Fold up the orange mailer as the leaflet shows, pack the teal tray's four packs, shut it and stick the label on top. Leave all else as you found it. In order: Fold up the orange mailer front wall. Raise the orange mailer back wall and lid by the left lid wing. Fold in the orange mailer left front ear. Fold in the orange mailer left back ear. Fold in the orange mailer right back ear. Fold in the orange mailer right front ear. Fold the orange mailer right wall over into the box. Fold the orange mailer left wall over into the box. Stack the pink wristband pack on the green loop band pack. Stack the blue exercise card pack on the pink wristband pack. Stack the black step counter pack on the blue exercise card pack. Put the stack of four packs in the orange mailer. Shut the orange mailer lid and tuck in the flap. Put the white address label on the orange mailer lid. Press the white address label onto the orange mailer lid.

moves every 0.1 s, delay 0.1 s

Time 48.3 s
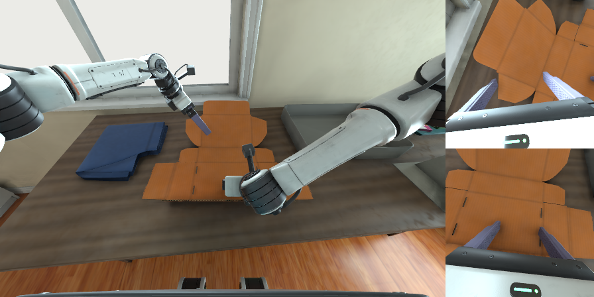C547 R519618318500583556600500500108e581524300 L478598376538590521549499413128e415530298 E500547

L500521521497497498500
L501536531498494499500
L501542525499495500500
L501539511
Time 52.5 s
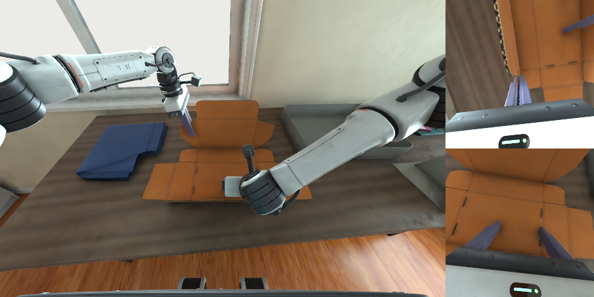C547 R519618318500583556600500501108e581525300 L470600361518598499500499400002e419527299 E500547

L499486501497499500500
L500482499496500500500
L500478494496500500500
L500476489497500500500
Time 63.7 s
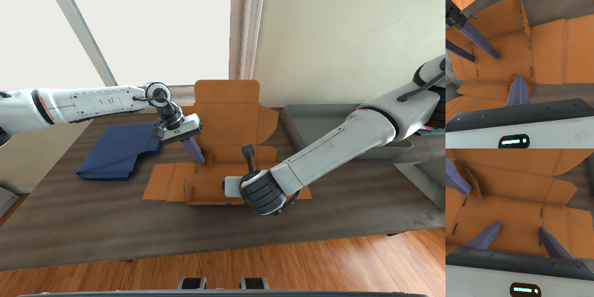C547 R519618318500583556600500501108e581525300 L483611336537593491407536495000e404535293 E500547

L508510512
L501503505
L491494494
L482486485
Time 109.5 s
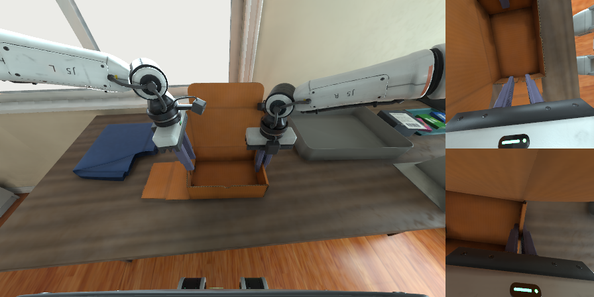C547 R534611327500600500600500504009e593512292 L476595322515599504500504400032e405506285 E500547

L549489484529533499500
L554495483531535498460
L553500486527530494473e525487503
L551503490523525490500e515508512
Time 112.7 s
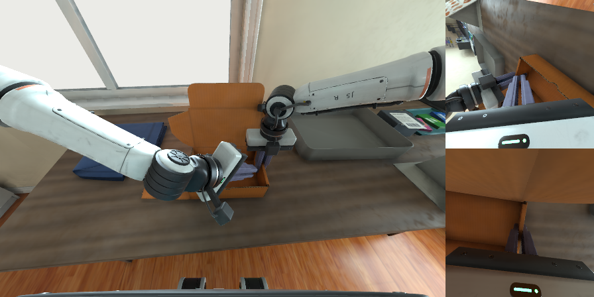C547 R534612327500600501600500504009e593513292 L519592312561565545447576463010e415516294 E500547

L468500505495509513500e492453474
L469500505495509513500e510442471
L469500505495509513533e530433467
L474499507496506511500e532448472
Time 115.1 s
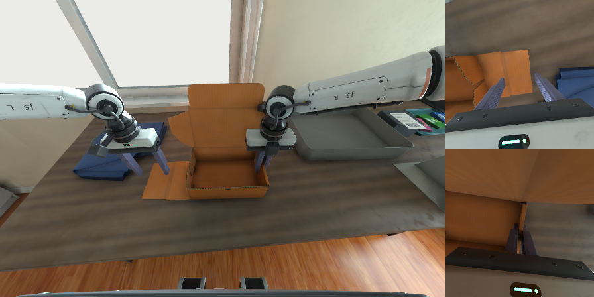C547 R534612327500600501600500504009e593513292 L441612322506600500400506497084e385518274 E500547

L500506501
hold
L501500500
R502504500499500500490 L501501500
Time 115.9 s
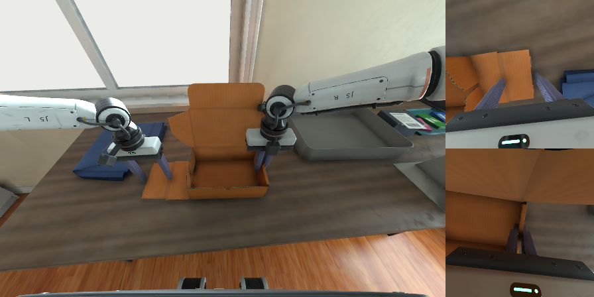C547 R534612327499600501600500504009e593513292 L441618321505600500400505496084e386521276 E500547

L507505501
L510502501
L510501501
L508500500
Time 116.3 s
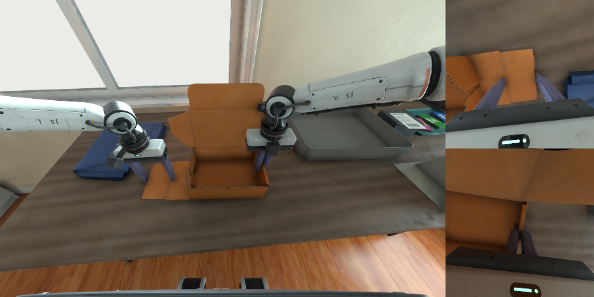C547 R534612327500600501600500504009e593513292 L444620322504600500400504496085e388522278 E500547

L506498500
L505496500
L505492501
L505488501
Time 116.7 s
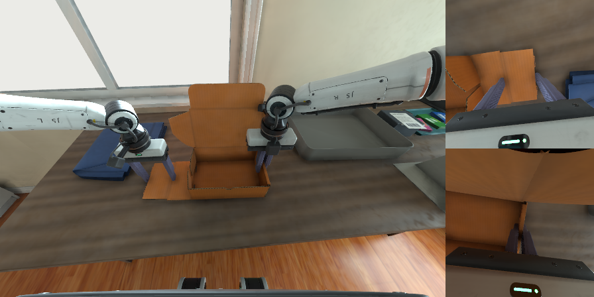C547 R535612327500600501600500504009e593513292 L444619321504600500400504495085e388522279 E500547

L507483501
L509479501
L512479501
L515480501e505489501
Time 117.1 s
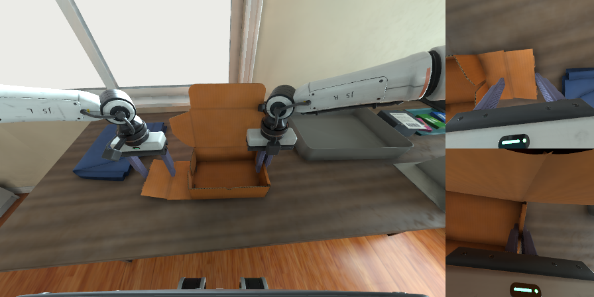C547 R535612327501600501600499504009e593513292 L446612322504600500400504495085e388519278 E500547

L516483501e506489502
L514486500
L497492500
L479500499
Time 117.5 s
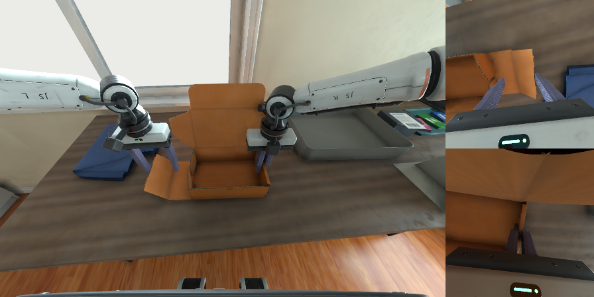C547 R535613327501600501600499504009e592513292 L450605322504600500400504496084e391515279 E500547

L474512499
L479523500
L489529500
L498528500
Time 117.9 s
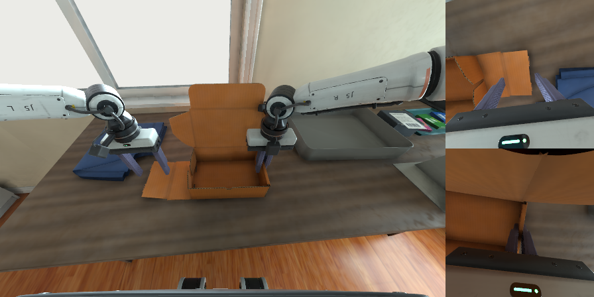C547 R535613327500600500600500504009e593513292 L441611321505600500400505496084e385519274 E500547

L501518500
hold
L500501501
hold
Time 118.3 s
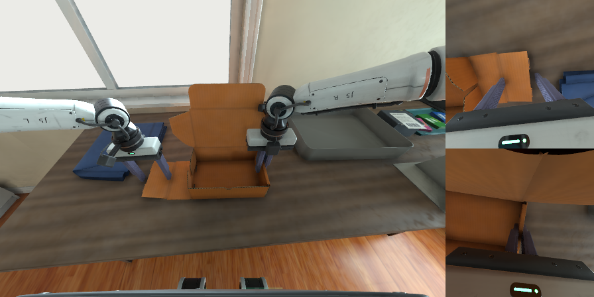C547 R535613327500600501600500504009e593513292 L441618321505600500400505496084e385522276 E500547

hold
L505503501500500499500e504497503
L510505501500500498500
L511504502500500497500
L510501501500500496500
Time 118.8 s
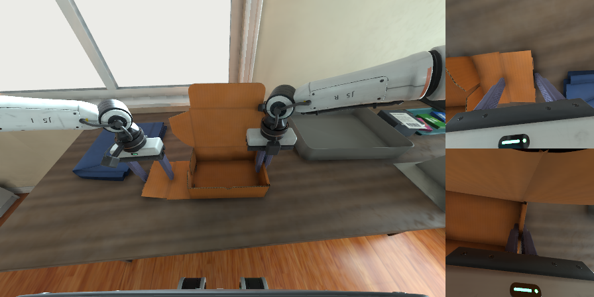C547 R534612327500600501600500504009e593513292 L444619322507600500400507496084e386521277 E500547

L508493501500500495500
L509485501500500494500
L511481501501500493500
L513480501501500492500
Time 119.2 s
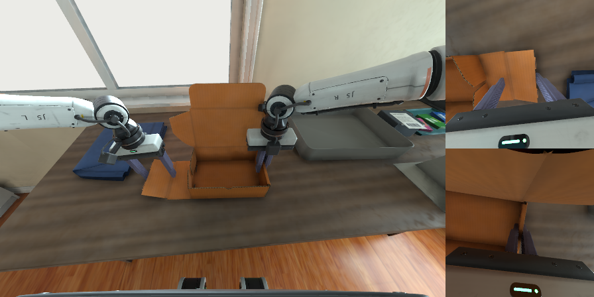C547 R535612328501600501600499504009e593513292 L446615322513599500401513495085e385522276 E500547

L515480501500501490500
L516481500500501488500
L512486500501500482500
L507494500501500476500
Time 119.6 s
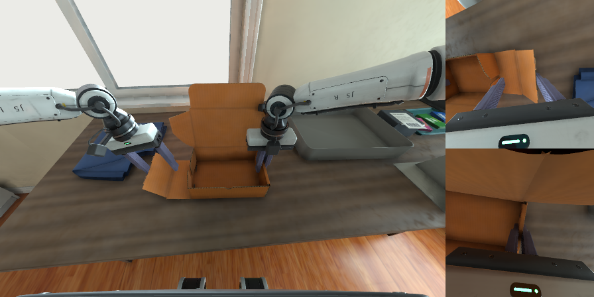C547 R535612327500600501600500504009e593513292 L451606322528596501404528496084e381522271 E500547

L508502501500500474500
L513508501501500475500
L517511501501500480500e493519491
L516510502501499486500e499512499
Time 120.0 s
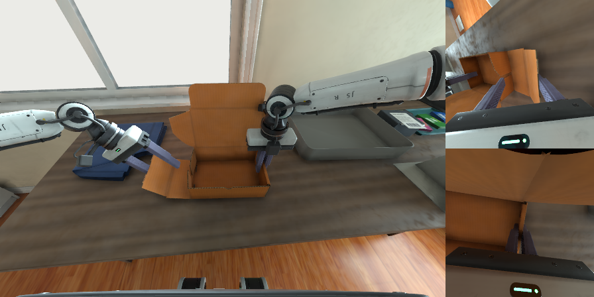C547 R535612327500600501600500504009e593513292 L456608322560580502420560497084e374533262 E500547

L512501502500499492500
L507490500500500497500
L508479500
L512473501500500502500
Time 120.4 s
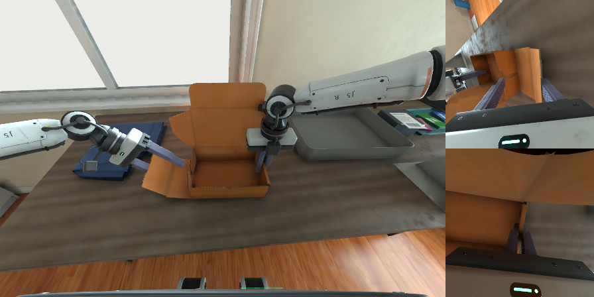C547 R535612327500600501600500504009e593513292 L461606322568573503427568497084e373535262 E500547

L519472501500500506500
L526475501500500508500
L532481501499500510500e522474527
L534487501499500512500e529470531
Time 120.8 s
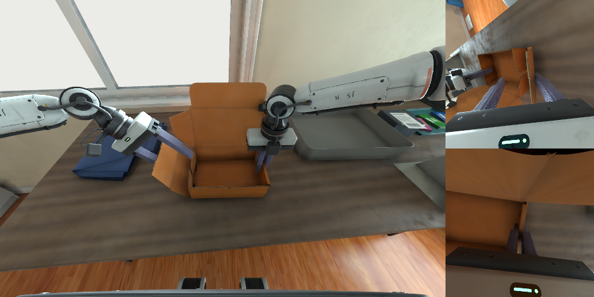C547 R535612328500600501600500504009e593513292 L469595323561579503421561497084e376529266 E500547

L531493501500500513500
L526497501500500512496
L518500501499500508500
L510502501500500505500
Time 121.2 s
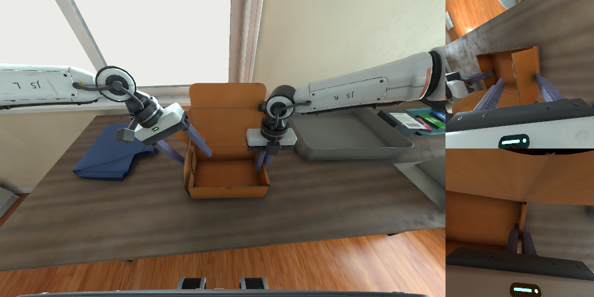C547 R535613327500600501600500504009e593513292 L482592323545589502411545497084e390517279 E500547

L504502501
hold
hold
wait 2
L504495501
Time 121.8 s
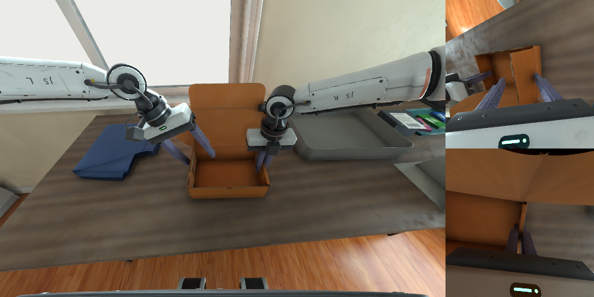C547 R535613327500600501600500504009e593513292 L483593323542591502410542497080e394515282 E500547

L508490502
L511488502500501500500
L512491501500501500495
L511498501500500499500
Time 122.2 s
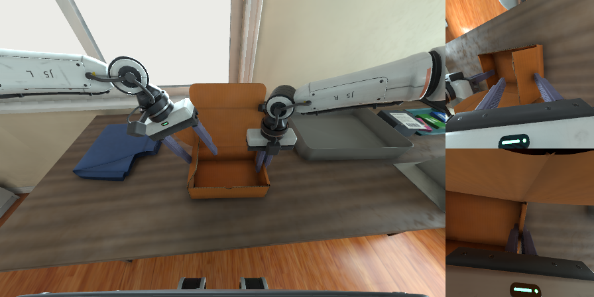C547 R535613327500600501600500504009e593513292 L486589323542591502409542497081e396514283 E500547

L509504501500500497489
L507509501
L504512501500500497480
L497515500500500497500
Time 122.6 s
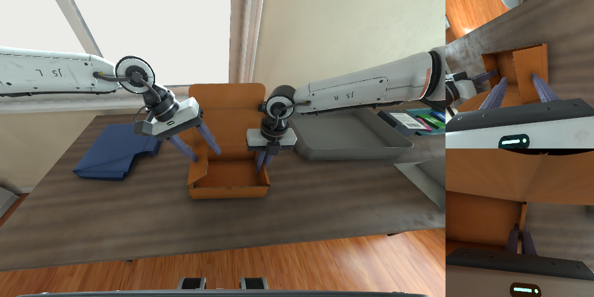C547 R535613328500600501600500504009e593513292 L489590324544590502410544497070e397514284 E500547

L490515500500500497470e489509495
L484515500e488507493
L483513500499500499479e489507493
L486510500e491506494
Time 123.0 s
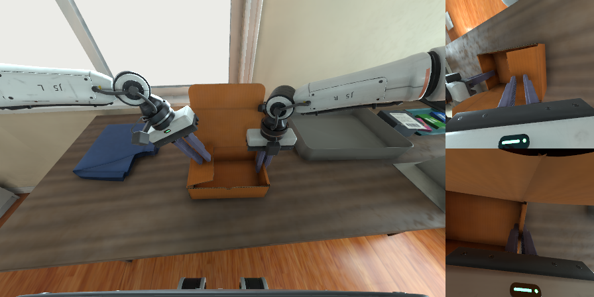C547 R535613328500600501600500504009e593513292 L486595324547588502412547497020e393518282 E500547

L490508500
L494506500500500503500
L497504500500500504500
L499502500500500503500
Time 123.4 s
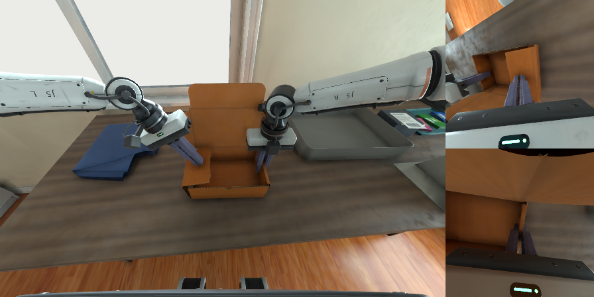C547 R535612328500600501600500504009e593513292 L482597324547589502412547497004e391519281 E500547

hold
hold
L501503500499500513500
L502504500499500526518
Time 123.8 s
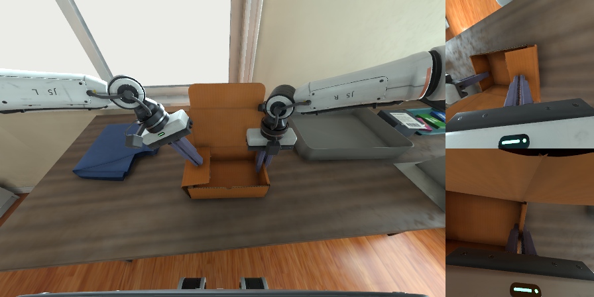C547 R535612328500600501600500504009e593513292 L482598324544590502410544497004e392518281 E500547

L503504500499500531500
L500503500499500530535
L495501500499500523500e550482511
L491500500500500514540
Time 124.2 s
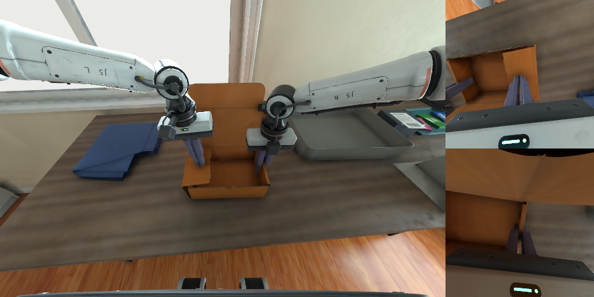C547 R535612327500600501600500504009e593513292 L482599324505600500400505497005e416507291 E500547

L489499500500500505530
L489500500500500499524
L490501500500500496500
L491501500500500495500
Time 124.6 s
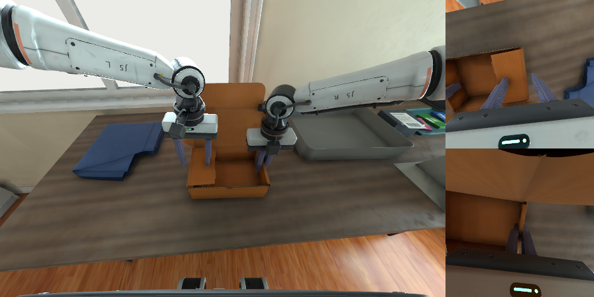C547 R535612327500600501600500504009e593513292 L478598323494600500400494497069e420504291 E500547

L492502500500500495500
L493503500501500494500
L495502500
hold
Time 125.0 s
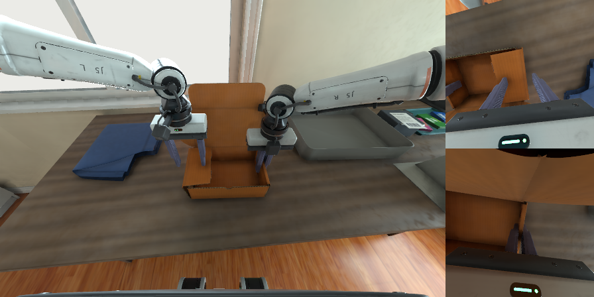C547 R535612327500600501600500504009e593513292 L475599323503600501400503497069e411505288 E500547

hold
hold
L499505501500500487500
L499508501500500475500
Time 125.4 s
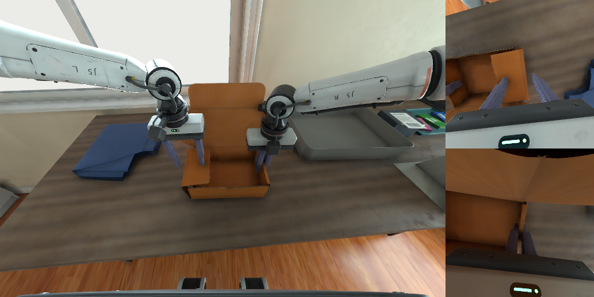C547 R535612327500600501600500504009e593513292 L474599323504600501400504497069e410506288 E500547

L501507501500500481500
L508503501500500493497
R500504500 L515501501e510496506
L514501501500500502496e515493508
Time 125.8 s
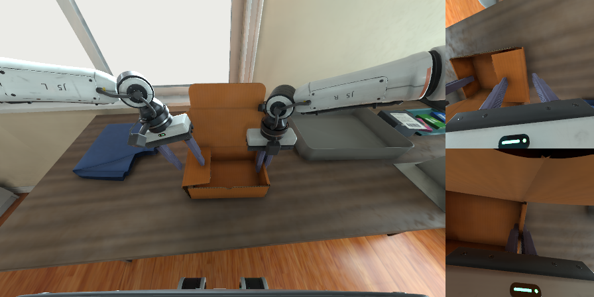C547 R535612327500600501600500504009e593513292 L476601323528596501404528497069e397514284 E500547

L512501501500500506500
L510502501500500510500
L506508501500500512500
L501515502499500514490
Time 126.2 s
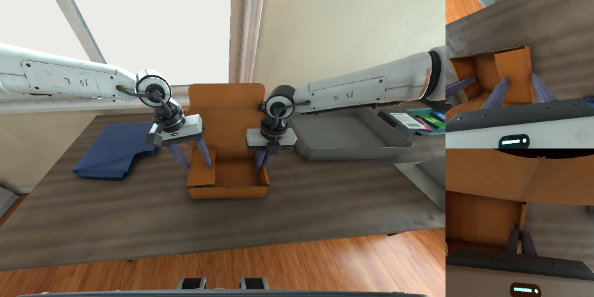C547 R534612327500600501600500504009e593513292 L481601323520598501402520497065e406510288 E500547

L498519503499500515500
L498519504499500516488
L495517504500500513500
L496515505501500508489
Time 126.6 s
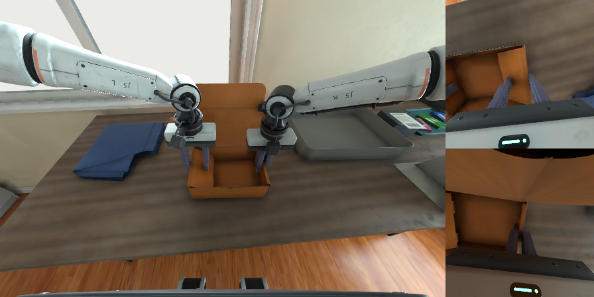C547 R535612328501600501600499504009e592513292 L479607324496600499400496496046e421509294 E500547

L494514504500500505500
R497504500500500501500 L496513504500500502490
L495511502500500501464
L497509501
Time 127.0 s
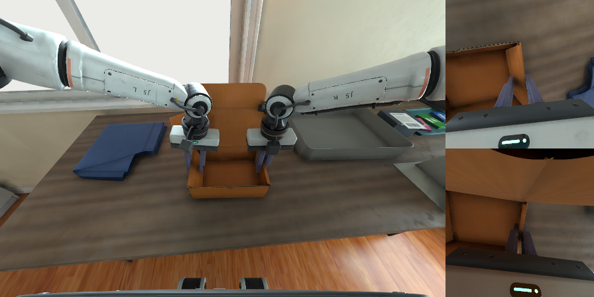C547 R535612328501600500600499503009e593513292 L476611326486599499401486497030e426510296 E500547

L496510501
L496510501
L496510501500500502500e505500501
L496510501500500500500
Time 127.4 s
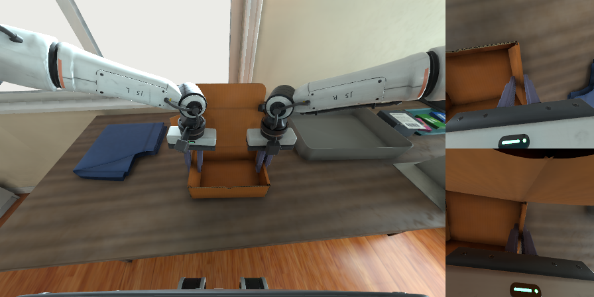C547 R535613328501600500600499503009e592513293 L476611326490599500401490497022e423511295 E500547

L497511501500500498500
L498511501500499496500
L499511501500500497500
L501511501500500499500
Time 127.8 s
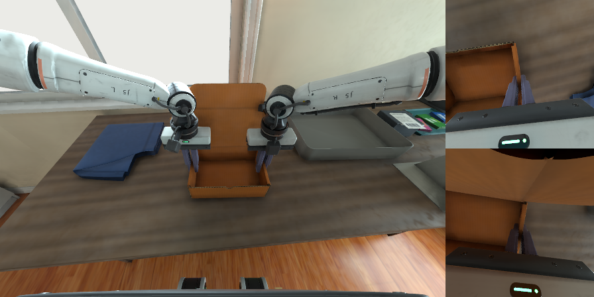C547 R535613328501600501600499503009e593513293 L475611326499600500400499497009e417511294 E500547

hold
hold
R499507501500500501521
R501508502
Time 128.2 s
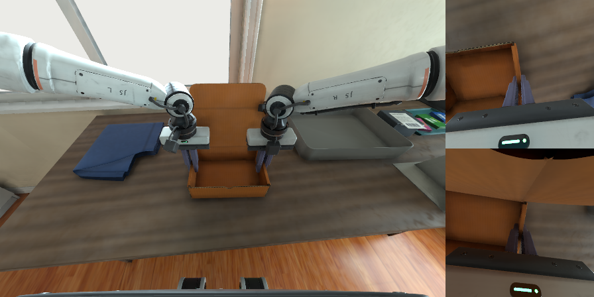C547 R535612328501600501600499503009e592513293 L475611326499600500400499497008e417511293 E500547

R501505502
R501498502
R500475502
R498458501500501501493
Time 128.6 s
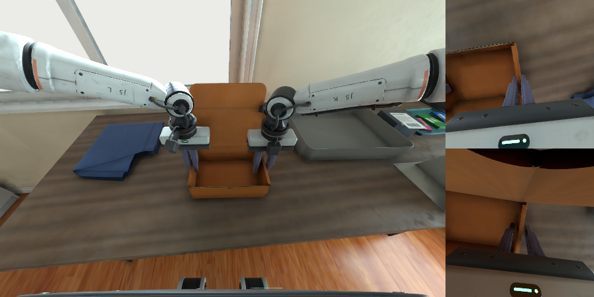C547 R535613328500600500600500503030e593513292 L475611326499600500400499497008e417510293 E500547

R488453495500505507500e512479485
R475458487502510515478
R456474476504517526500
R443489470505523534494e534505478
